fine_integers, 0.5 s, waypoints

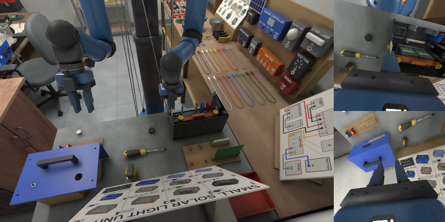R 453 -281 317, 37 -7 -93, 18 98 0, 33. L 376 34 172, 0 0 -100, 0 100 0, 1. Base. Camera 862 -76 726, -63 12 -76, 20 98 -1
45294,-28113,31721,2474,27454,-464,3285,37555,3426,17233,25,-31404,-47,121,0,0,0

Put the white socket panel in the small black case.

45316,-28052,31724,2358,27466,-469,3285,37563,3409,13519,-83,-31396,21,0,-4,3,-12
